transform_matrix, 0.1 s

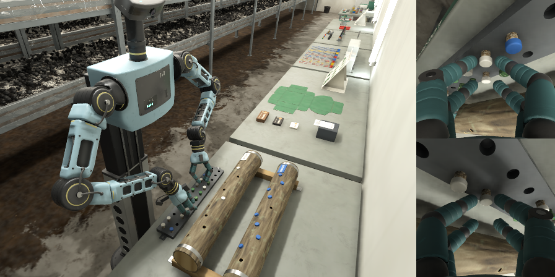R 310 -76 44, 35 35 -87, -70 71 0, 19, tips 18 -17 131, 19 18 131, -19 18 131, -19 -18 131. L 270 97 44, 35 -35 -87, 70 71 0, 20, tips 19 19 131, 19 -18 131, -19 -18 131, -19 18 131. Base. Camera 720 -733 898, -38 74 -55, 88 47 3
right matrix: -0.616 -0.705 0.351 0.310 -0.611 0.709 0.352 -0.076 -0.497 0.002 -0.868 0.044; gripper: 0.019; thumb: 0.018 -0.017 0.131; index: 0.019 0.018 0.131; middle: -0.019 0.018 0.131; ring: -0.019 -0.018 0.131
left matrix: -0.616 0.704 0.353 0.270 0.611 0.710 -0.351 0.097 -0.497 0.000 -0.867 0.044; gripper: 0.020; thumb: 0.019 0.019 0.131; index: 0.019 -0.018 0.131; middle: -0.019 -0.018 0.131; ring: -0.019 0.018 0.131
base: 0.000 0.000 0.000

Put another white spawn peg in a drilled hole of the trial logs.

right matrix: -0.616 -0.705 0.351 0.310 -0.611 0.709 0.352 -0.076 -0.497 0.003 -0.868 0.044; gripper: 0.011; thumb: 0.018 -0.013 0.131; index: 0.019 0.013 0.131; middle: -0.019 0.015 0.131; ring: -0.019 -0.014 0.131
left matrix: -0.616 0.704 0.354 0.270 0.611 0.710 -0.351 0.097 -0.498 0.000 -0.867 0.044; gripper: 0.012; thumb: 0.019 0.015 0.131; index: 0.019 -0.012 0.131; middle: -0.019 -0.013 0.131; ring: -0.019 0.014 0.131
